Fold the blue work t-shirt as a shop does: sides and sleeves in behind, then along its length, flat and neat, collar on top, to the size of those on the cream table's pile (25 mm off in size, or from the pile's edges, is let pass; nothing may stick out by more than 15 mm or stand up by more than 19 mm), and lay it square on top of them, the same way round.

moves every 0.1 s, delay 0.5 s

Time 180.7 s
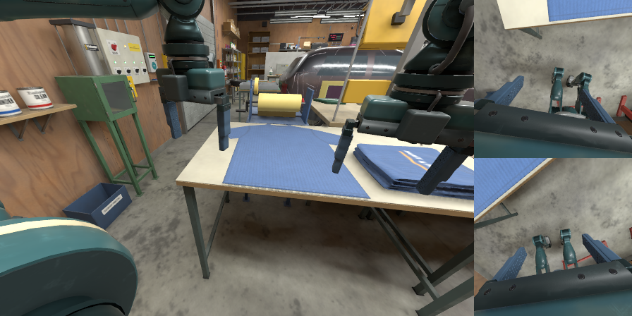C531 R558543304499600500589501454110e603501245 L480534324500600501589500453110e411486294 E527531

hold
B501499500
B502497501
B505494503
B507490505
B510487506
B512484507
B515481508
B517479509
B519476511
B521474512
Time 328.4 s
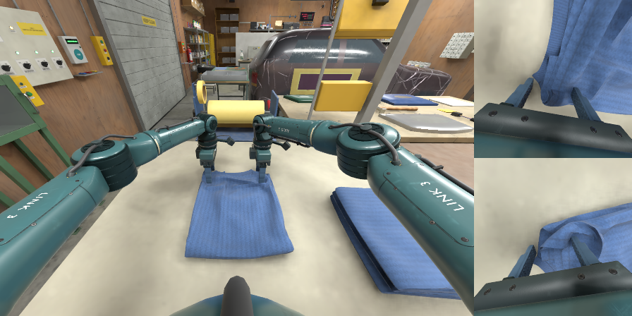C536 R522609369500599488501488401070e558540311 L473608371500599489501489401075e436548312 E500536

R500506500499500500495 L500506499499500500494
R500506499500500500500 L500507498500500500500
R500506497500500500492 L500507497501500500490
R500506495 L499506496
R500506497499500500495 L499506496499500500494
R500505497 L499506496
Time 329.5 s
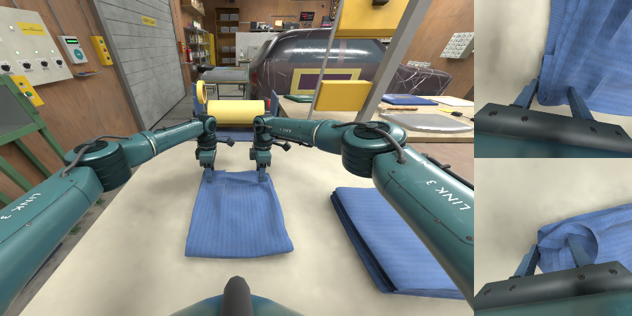C536 R522609368500599489501489401056e560539311 L473608369501600490501490400057e433548311 E500536

R500506497498500500500 L500505496
R500505497498500500500 L499506497498500500500
hold
hold
R500506498500500500495 L500506498500500501495
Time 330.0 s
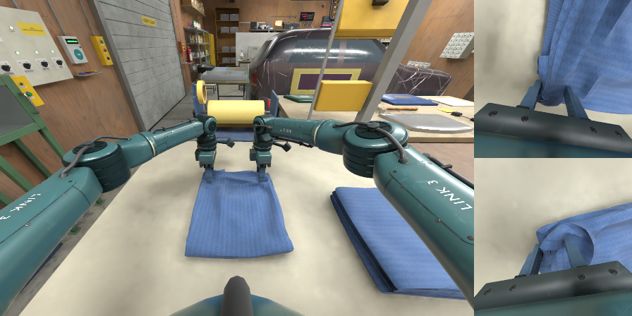C536 R522609366500599486501486401044e560539311 L473608367500599488502488401045e433548311 E500536

R500506497499500499500 L500506497498500500500
R500505498498500500494 L499506498497500500494
R500506497496500500500 L500506497497500500500
R500506497496500500494 L500506497497500501494
R500506497496500500500 L499506497496500500500
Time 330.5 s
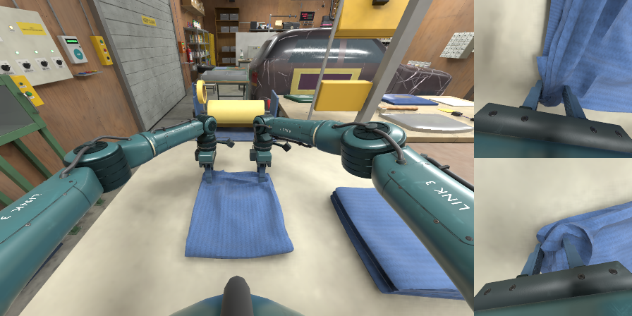C536 R522609365500599484501484401040e560539311 L473608366501599485501485401040e433549311 E500536

R500506498496500500494 L499506497496500500493
R500506497 L500506497497500500500
R500506497499500500493 L500506497497500500493
R501506497 L500506497
R500507498500500500492 L500507497499500501492
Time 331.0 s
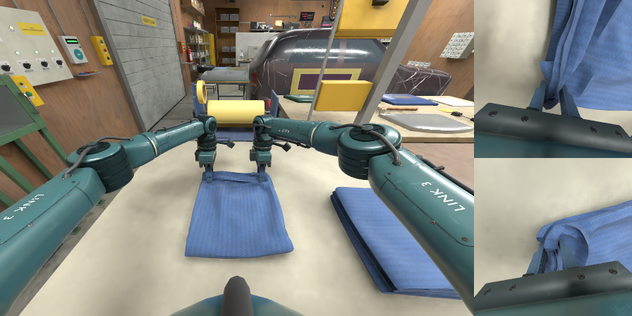C536 R522609364500598480501480402026e558540311 L473608365500598481501481402026e434549312 E500536

R500507497500500500492 L499507497500500501492
R501507497500500500494 L499507498500500500494
R501506498499500500494 L499507498500500500494
R500506499499500499495 L500507499500500501495
R500506499500500499495 L500506500500500501495
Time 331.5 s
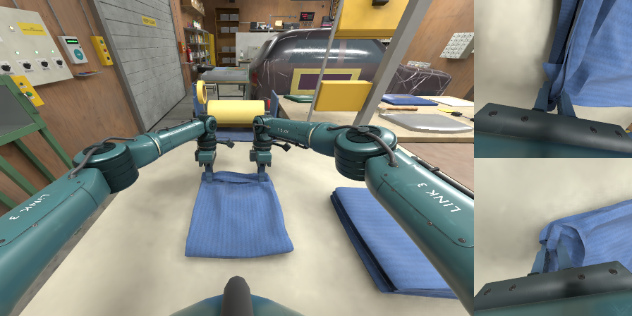C536 R522609362500597476501476403016e558541311 L473608363501597476501476403016e436549312 E500536

R501506499500500500495
hold
hold
hold
hold
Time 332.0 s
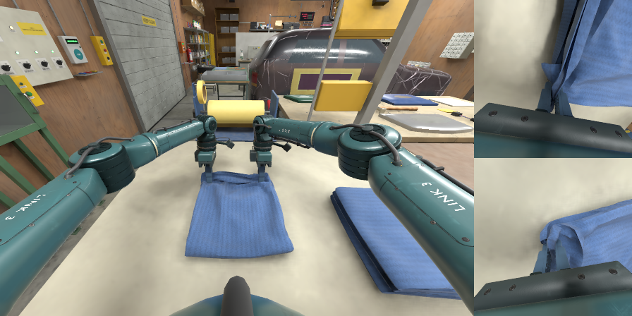C536 R522609362500597476501476403011e559540311 L473607363501597476501476403009e435549312 E500536

R500502500e499499500 L499502500e499498500
R500495500e499491500 L500495500e500491500
R500486499e500483500 L500486500e500483500
R500478499e501477500 L500478500e500478500
R500472500e501474500 L500472500e499475500
R500472501e500474500 L500473500e499475500
R500478500e499478500 L500478500e500477500
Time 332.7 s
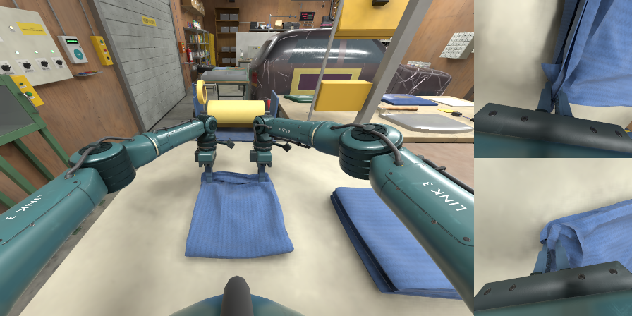C536 R522609362500597476501476403011e559540311 L473607362501597476501476403009e435549311 E500536

R500480500e499480500 L499480500e500479500
R500479500e500479500 L500478500e500478500
R500478500e500478500 L500478500e500478500
R501483500e499481500 L500482500e501481500
R500490500e498487500 L500490500e501486500
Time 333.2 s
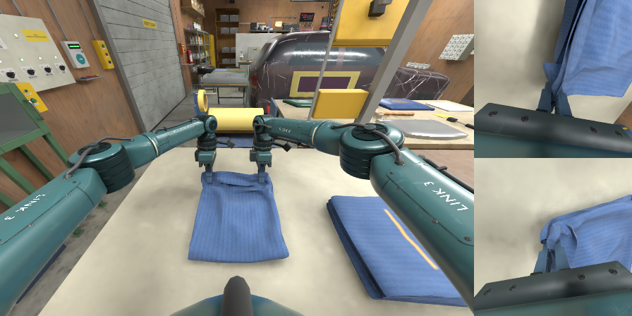C536 R522608361500597476501476403010e559540311 L473607362500597476501476403008e434549311 E500536

R500497500
hold
hold
hold
R500499500
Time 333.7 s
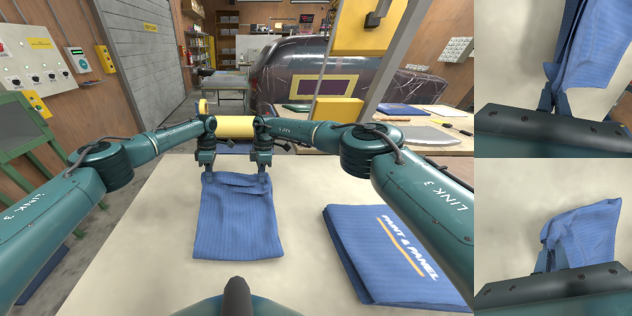C536 R522609361500597476501476403010e559540311 L473607362500597476501476403008e434549311 E500536

hold
R500497499 L500498499500501500500
R500492497502501500500 L499495495501502500500
R500488495503501500500 L499492492503502500500
R500487493503501500500 L499490492503501499500
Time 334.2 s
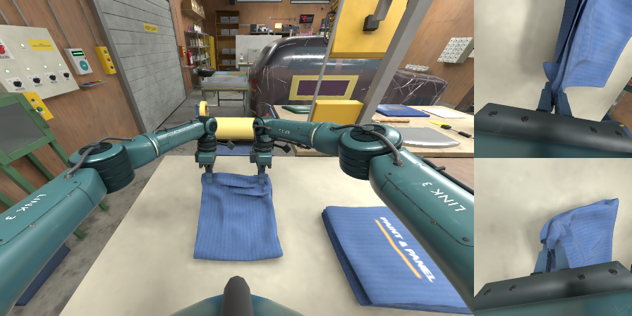C536 R522610361500597476501476403010e559540311 L473608362500597476501476403008e434549311 E500536

R499487492504500500500 L499488492503500499500
R500487492504500500500 L499487492504500500500
R500486491504500500500 L500486491504500500500
R500485490504500500500 L500485491504500500500
R500484490505500500500 L499484490504500500500
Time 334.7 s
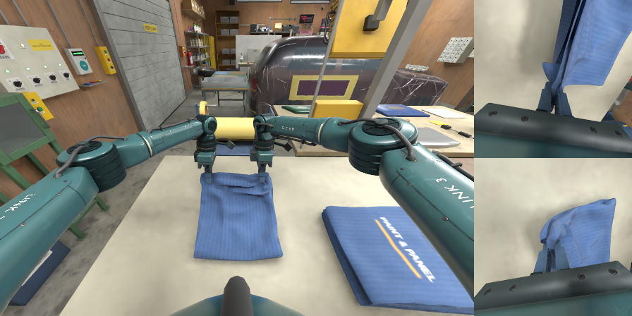C536 R522606360500598479500479402010e563537310 L473606360500598479499479402008e430548311 E500536

R500483490505500500500 L499483489505500500500
R500483489505500500500 L499483489505500500500
R499483488505500500500 L500483489505500500500
R500482488506501500500 L500482488506500500500
R500481488506501500500 L500481488506500500500
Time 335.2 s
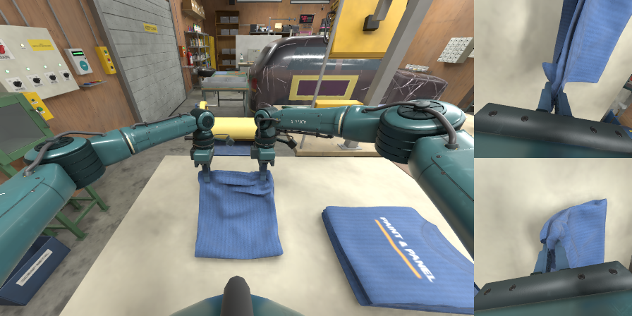C536 R522599355500599487500487401010e571529308 L472599355500599486499486401008e421545309 E500536

R500481487506500500500 L499481487506500500500
R500480486507500500500 L499480486506500500500
R500480485507500500500 L500479485507500500500
R501479484507500500500 L500479485507500500500e488485493
R501479483507500499500 L500479485507500500500e489485493
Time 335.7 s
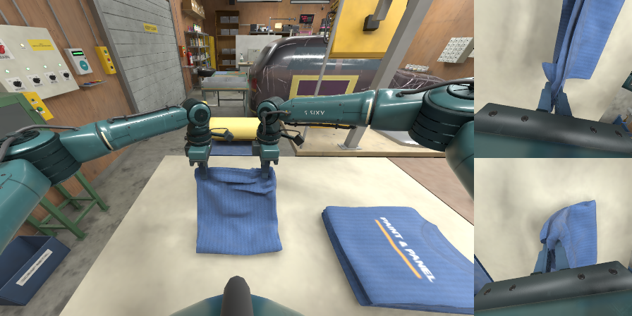C536 R521589349500600497500497400010e579521304 L472589349500600497499497400008e413541306 E500536

R500478483507500500500 L500479484507500500500
R500478484508500500500 L499478483508500500500
R500478485508499500500 L499478483508499500500
R499479485508498500500e506483487 L498479482507498500500
R497480486508498500500 L498479482507498500500
